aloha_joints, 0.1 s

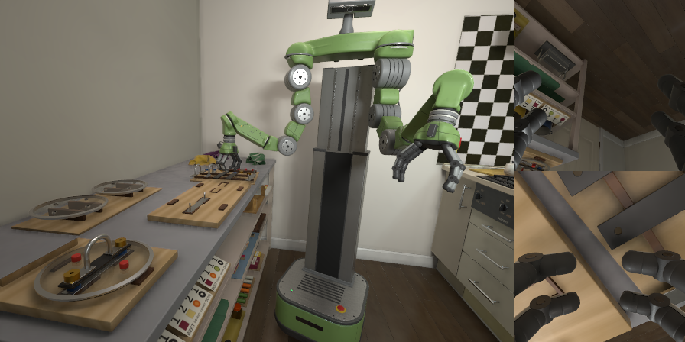R joints 56 -11 23 107 107 163 -116, 265 -467 68, 0 -1 -100, -98 21 -1, 32, tips 18 -24 130, 18 24 130, -18 24 131, -18 -24 131. L joints 25 -1 46 85 130 155 -15, 519 331 198, 31 -14 -94, 39 92 0, 96, tips 18 56 147, 18 -56 147, -18 -56 147, -18 56 147. Torso joints 763. Base. Camera 1255 269 344, -85 -49 -22, -50 86 3
[0.438, -0.026, 0.803, 1.492, 2.271, 2.710, -0.269, 0.76, 0.018, 0.056, 0.147, 0.018, -0.056, 0.147, -0.018, -0.056, 0.147, -0.018, 0.056, 0.147, 0.970, -0.189, 0.393, 1.860, 1.868, 2.836, -2.032, 0.25, 0.018, -0.024, 0.130, 0.018, 0.024, 0.130, -0.018, 0.024, 0.131, -0.018, -0.024, 0.131, 0.763, 0.000, 0.000, 0.000]

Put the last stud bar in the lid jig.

[0.438, -0.016, 0.776, 1.509, 2.270, 2.711, -0.270, 0.77, 0.018, 0.056, 0.147, 0.018, -0.057, 0.147, -0.018, -0.057, 0.147, -0.018, 0.057, 0.147, 1.057, -0.279, 0.402, 1.931, 1.854, 2.844, -1.859, 0.25, 0.018, -0.024, 0.131, 0.018, 0.024, 0.130, -0.018, 0.025, 0.131, -0.018, -0.024, 0.131, 0.765, 0.000, 0.000, 0.000]
